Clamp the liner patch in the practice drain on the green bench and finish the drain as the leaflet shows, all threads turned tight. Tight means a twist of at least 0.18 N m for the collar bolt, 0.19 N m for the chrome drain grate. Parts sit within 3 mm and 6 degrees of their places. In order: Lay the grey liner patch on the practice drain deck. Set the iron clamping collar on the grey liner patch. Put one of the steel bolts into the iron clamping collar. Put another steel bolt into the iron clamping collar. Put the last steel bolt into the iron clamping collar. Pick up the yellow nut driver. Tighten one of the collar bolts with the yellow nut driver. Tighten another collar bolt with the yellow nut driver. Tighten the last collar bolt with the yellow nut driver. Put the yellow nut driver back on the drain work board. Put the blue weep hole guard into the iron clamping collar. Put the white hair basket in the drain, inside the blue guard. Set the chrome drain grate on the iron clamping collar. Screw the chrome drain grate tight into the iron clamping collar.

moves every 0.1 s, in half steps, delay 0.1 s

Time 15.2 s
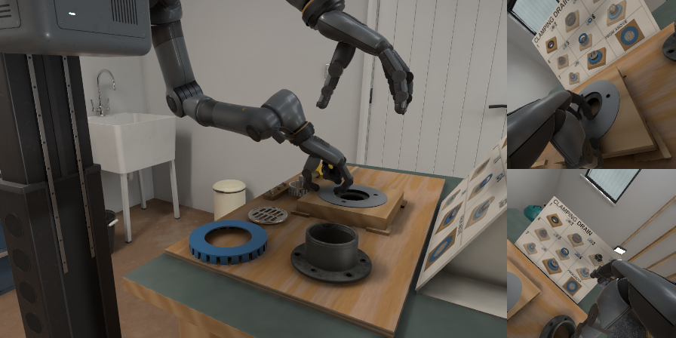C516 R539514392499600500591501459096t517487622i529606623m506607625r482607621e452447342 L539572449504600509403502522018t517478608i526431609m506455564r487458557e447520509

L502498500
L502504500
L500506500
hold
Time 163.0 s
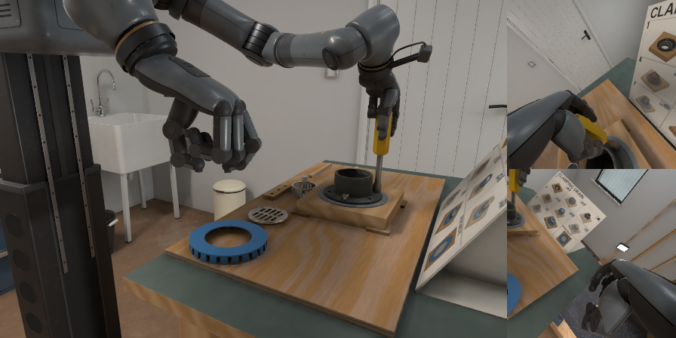C516 R486530351500600500597500475009t517529607i525564609m506544575r487540567e398434316 L568535441500600500451500413033t517478624i526429625m506428625r487460566e503485493

hold
Lt500499500i500503500m500502500
L500500500500504500500t500495500i499506500m500506500
L500500500500514500500i499507500
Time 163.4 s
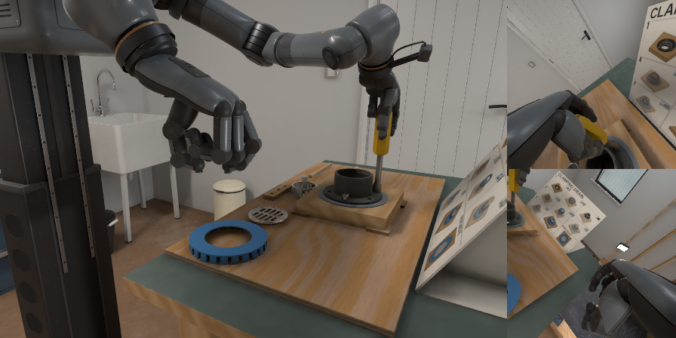C516 R486530351500600500597500475009t517529607i525564609m506544575r487540567e398434316 L568535442500600500451500413031t517478624i526430625m506429625r487460566e503485493

L500500500500530500500t500495500i499507499m500506499
L500502498500562500500t500499500i500502499m500502499e498484562
L498502500500592500500t501488497i500506498m500507497r500500499
L496500500500606500500t502476492i499510496m500512495r500500497
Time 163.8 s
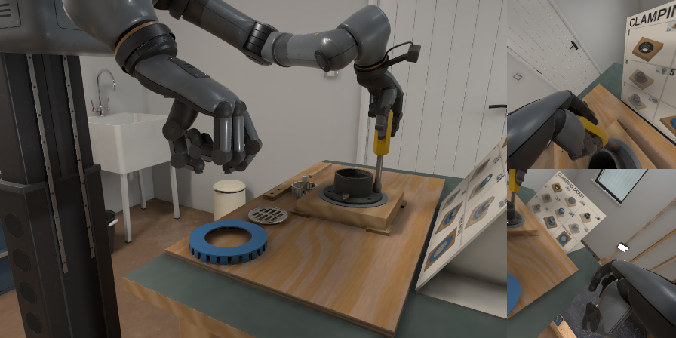C516 R486530350500600500597500475009t517529607i525564609m506544575r487540567e398434316 L568535441500600500425500434022t517474624i525437624m506434625r487460566e503482505

L496500500500610500500t503469488i499514495m500515493e483460599
L496500498500610500500t502471489m500516493r500500497
L494502497500612500500i499513495m500517493r500500497
L492502497500612500500i499513496e487444559
